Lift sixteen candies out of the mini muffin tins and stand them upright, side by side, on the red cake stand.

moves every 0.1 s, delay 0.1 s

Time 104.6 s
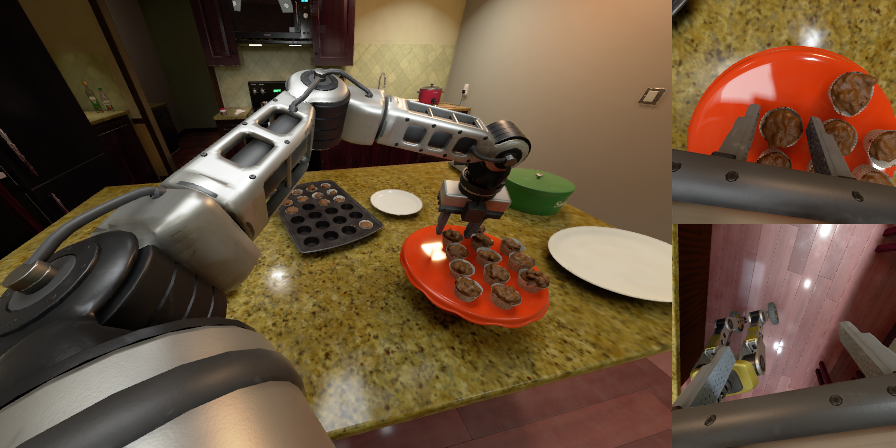C535 R608512201500600500565500424110e569478144 L567578350505597524597501477050e494512336 E549535

L497481504
L489476512
L480476521
L472484529
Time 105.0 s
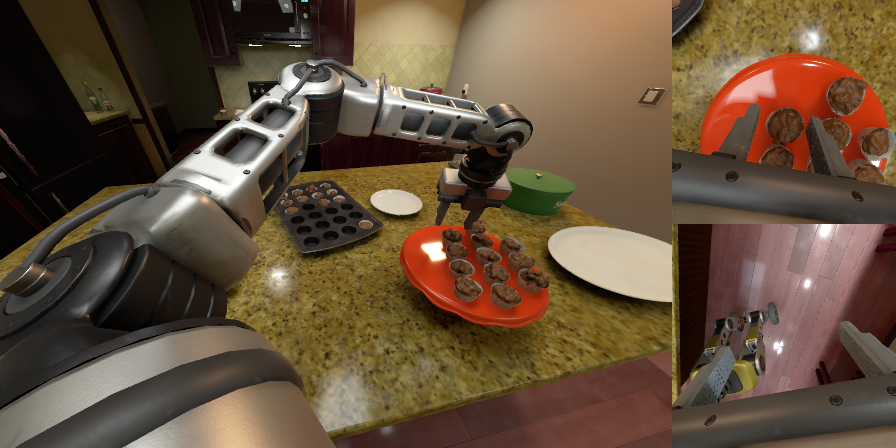C535 R608512201500600500565500424110e569478144 L565571352505597524597501477050e490509336 E549535

L466494535501500499500
L463503538
L463507539502500500500e469505506
L464510538503500500500
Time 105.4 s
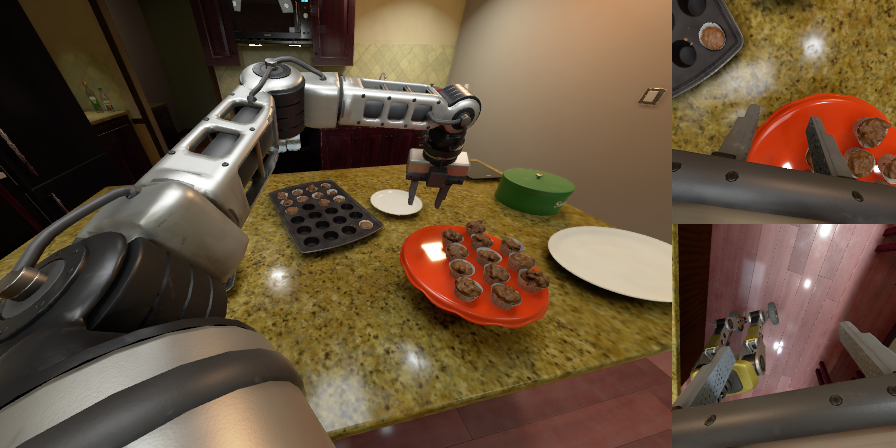C535 R608512201500600500565500424110e569478144 L551567367506597525597500477050e477510340 E549535

L465511538
L464512538502500500500
L464512538503500500500
L464513537503500499500
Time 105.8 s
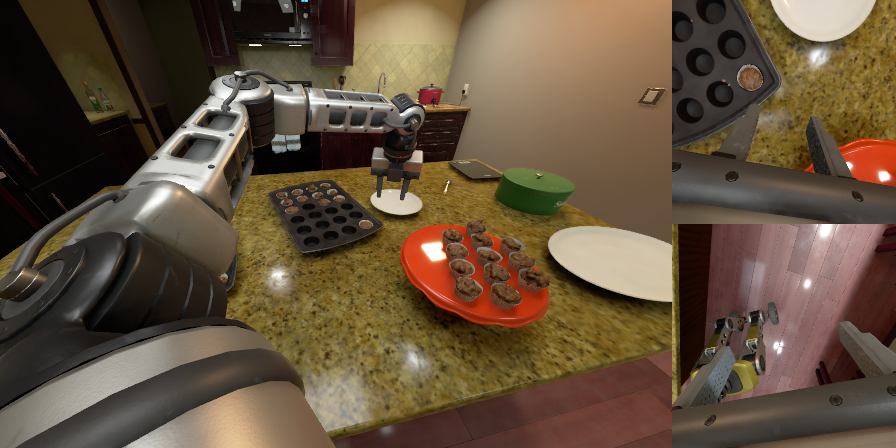C535 R608512201500600500565500424110e569478144 L535571384506596528597500476050e465513341 E549535

L464513537503500499500
L464514537503500499500
L465514537503500500500e488509500
L465514537502499500500e493507500
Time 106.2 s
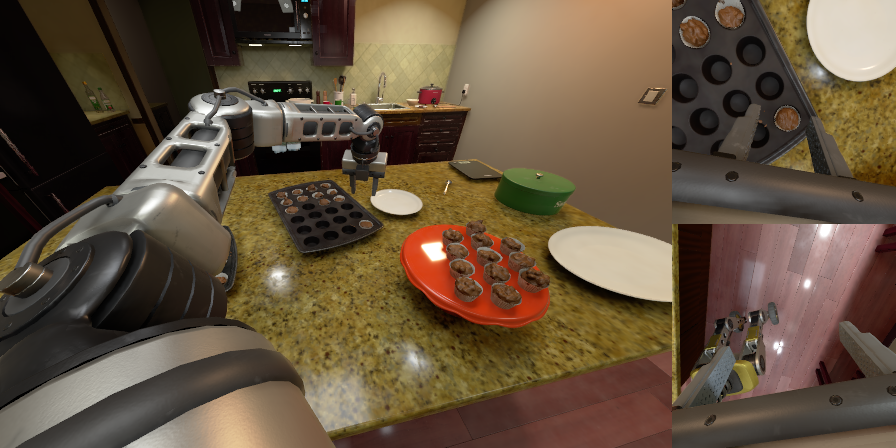C535 R608512201500600500565500424110e569478144 L519577400508595532597500476050e455519342 E549535

L465514537502499499500e494509500
L465516536502500499500e497512501
L466517536502500500500e503513501
L469517534502500500500e510513503
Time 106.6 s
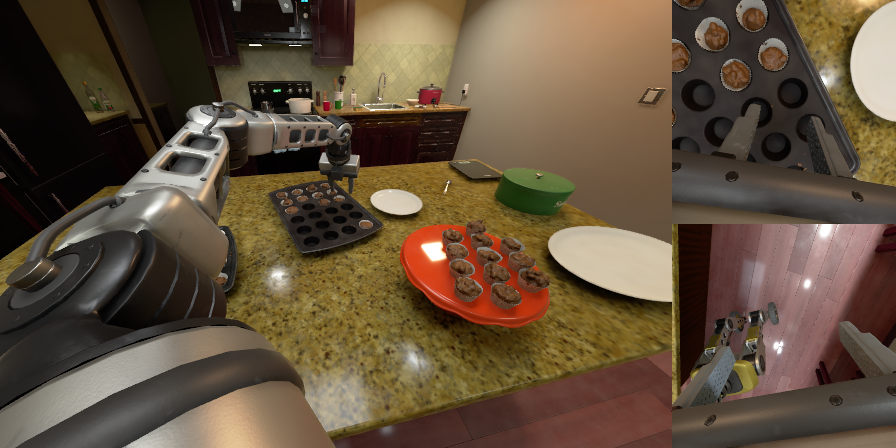C535 R608512201500600500565500424110e569478144 L503584416508594534597500477050e453523342 E549535

L473517529e514514503
L480516521e514513501
L487514513501500500500
L494508506
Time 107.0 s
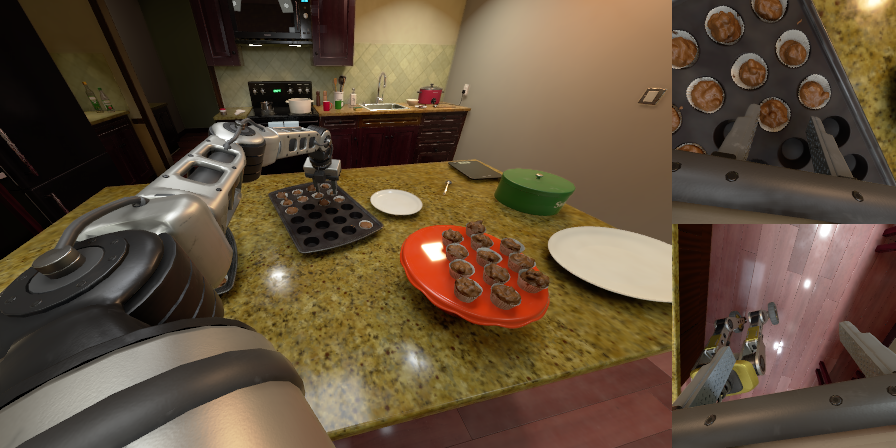C535 R608512201500600500565500424110e569478143 L491592429509593536597500477050e459530343 E549535

L499502502
hold
hold
L501513500
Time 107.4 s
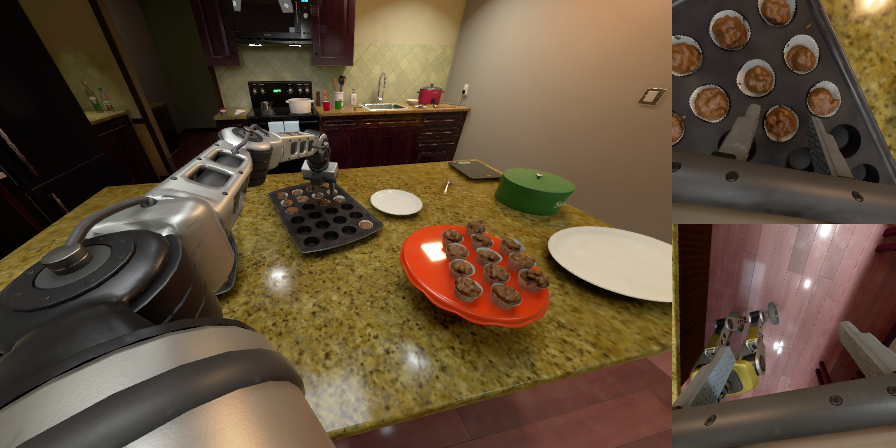C535 R608512201500600500565500424110e569478144 L490594430509593536597500477050e460531344 E549535

L501524499
L500520499
L500509500500500500497
hold
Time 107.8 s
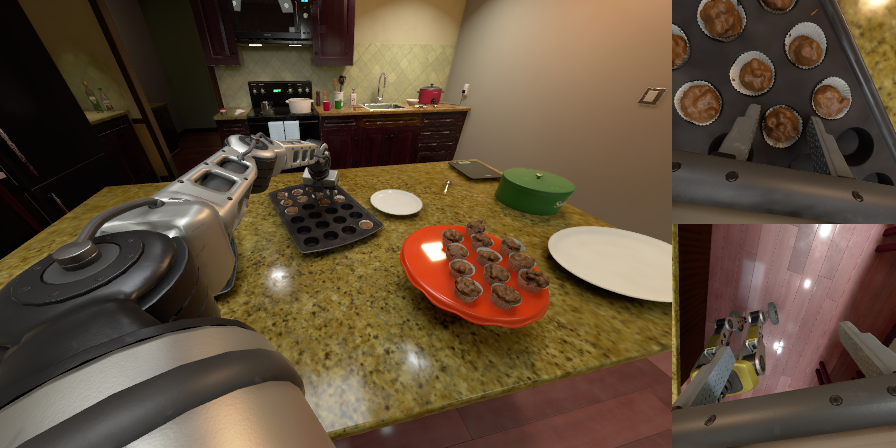C535 R608512201500600500565500424110e569478143 L490601430508593536597500477050e461534343 E549535

L501501500500500500497
hold
L500501500500500500497
hold
hold
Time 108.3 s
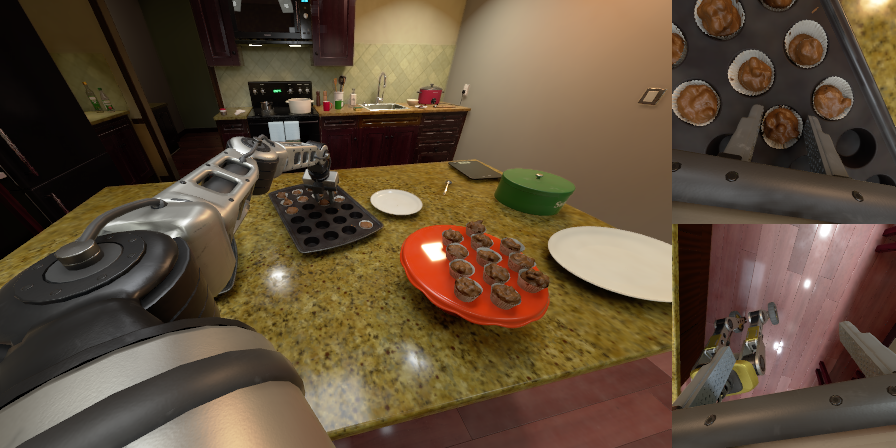C535 R608512201500600500565500424110e569478144 L490601430509593536597500477043e462535344 E549535

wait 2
L500494500
L500485500
L503473498
L507466493
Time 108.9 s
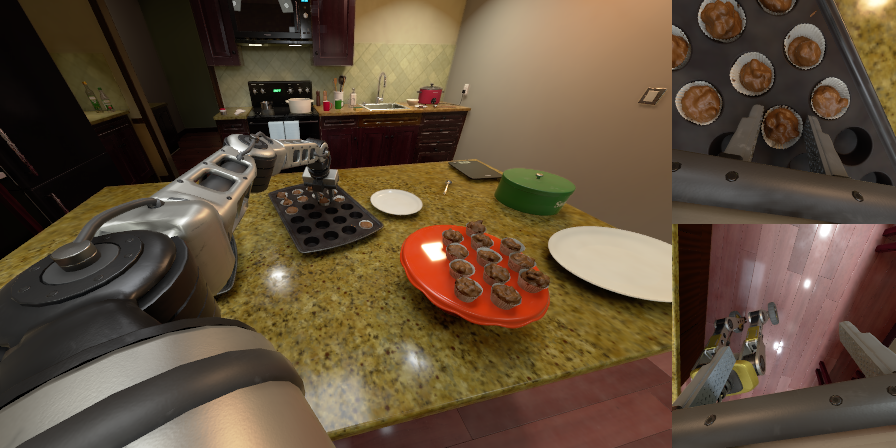C535 R608512201500600500565500424110e569478143 L490598430509593536597500477043e461533343 E549535

L519466483
L531471474
L537476469
L538479467
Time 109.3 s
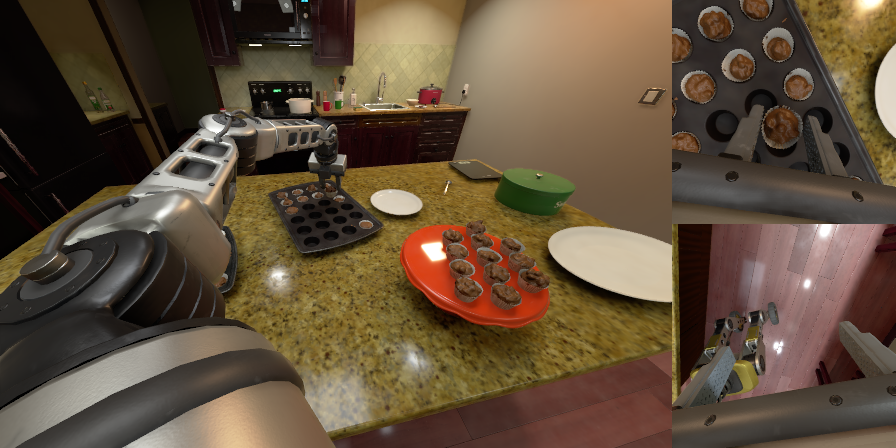C535 R608512201500600500565500424110e569478144 L499584423509593536597500477043e455525343 E549535

L539481466e503485498
L539483466e507485498
L539484466
L540484466
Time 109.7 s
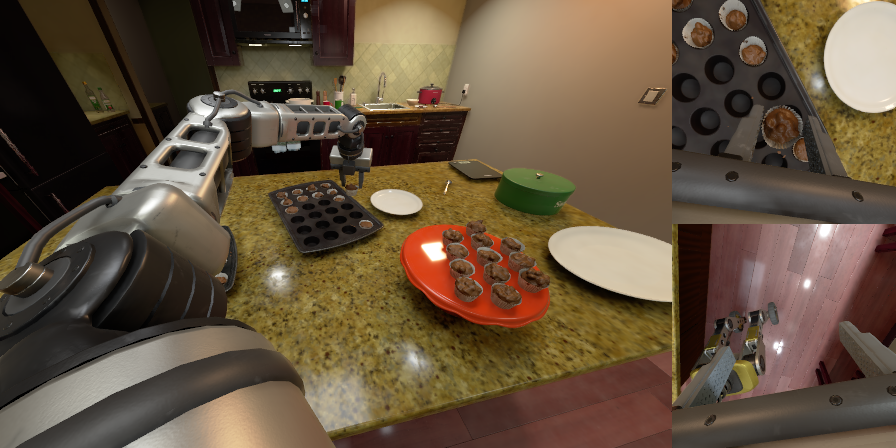C535 R608512201500600500565500424110e569478144 L515576408508593537597500477043e456518342 E549535

L540484466
L540485466
L540486466
L540486466e527487496
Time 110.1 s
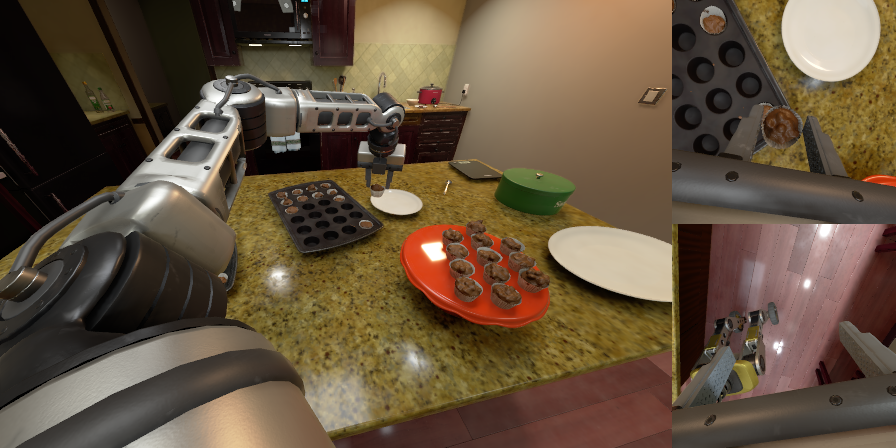C535 R608512201500600500565500424110e569478144 L533569393508593536597500477043e464513341 E549535

L540488466e530486494
L540489465
L541492465
L541497466
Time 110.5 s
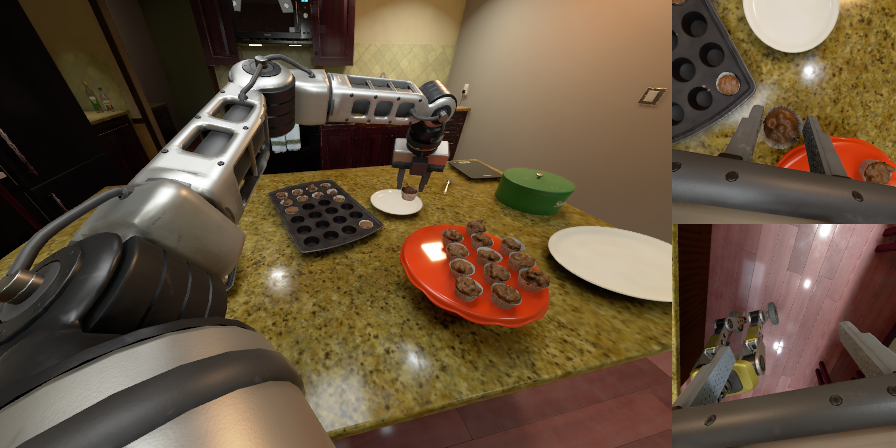C535 R608512201500600500565500424110e569478144 L551563378508593536597500477043e477508339 E549535

L538509468
L533522471
L522529481
L511529491
